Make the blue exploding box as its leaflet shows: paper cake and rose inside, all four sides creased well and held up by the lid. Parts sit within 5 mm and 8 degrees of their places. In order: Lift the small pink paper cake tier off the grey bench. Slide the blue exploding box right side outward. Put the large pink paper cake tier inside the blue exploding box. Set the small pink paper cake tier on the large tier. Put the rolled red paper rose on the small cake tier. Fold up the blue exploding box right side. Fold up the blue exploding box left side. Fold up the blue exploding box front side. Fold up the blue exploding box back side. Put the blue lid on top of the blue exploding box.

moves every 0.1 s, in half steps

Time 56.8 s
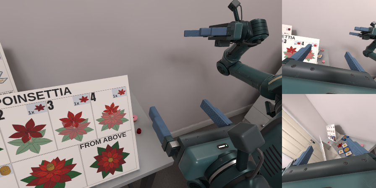C541 R544547382401507489493542591110e618602432 L523559310468506595595505531110e536608205

hold
R500494500 L500494500
R500480500e500480500 L500480500e500480500
R500464500e500464500 L500464500e501464498
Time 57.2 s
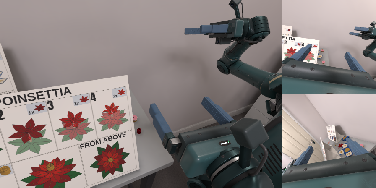C541 R544545382401507489493542591110e617600432 L523557310468507595595505531110e536606205

R500454500e500454500 L500454500e499454502
R500454500e497454501 L500454500e497454501
R500458500e498460499 L500458500e497458501
R500470500e504470500 L500470500e505470498
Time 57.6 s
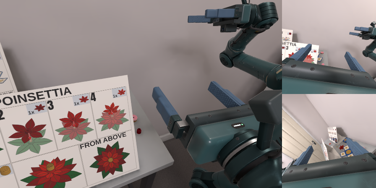C541 R544534382401507489493542591110e617590432 L523546310468507595595505531110e536596205

hold
hold
hold
R500498500
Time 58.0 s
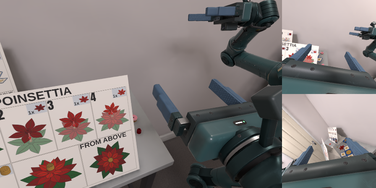C541 R544534382401507489493542591110e618588432 L523545310468506595595505531110e537595205

hold
B500499501
B503496510
B508491524
B513486540
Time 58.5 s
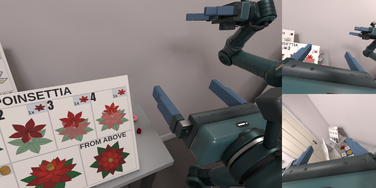C541 R541534382401507486490542590110e613588434 L523545309465506594594505535110e539595204

B516481553
B519477563
B521475568
B522476568
